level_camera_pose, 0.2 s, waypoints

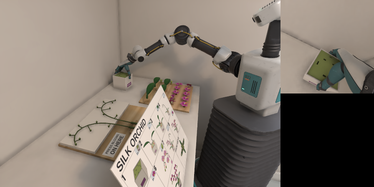R -127 444 1133, -7 98 -16, -91 0 41, 96, tips 16 -14 122, 21 110 122, 4 106 126, -13 106 121, -28 108 100. Base. Camera 1333, 1 46 89, 100 -2 0
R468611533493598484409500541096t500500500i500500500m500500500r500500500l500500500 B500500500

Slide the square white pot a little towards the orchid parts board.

R469611532492598485411500546092t496530503i500480505m501486501r501494502l500495504
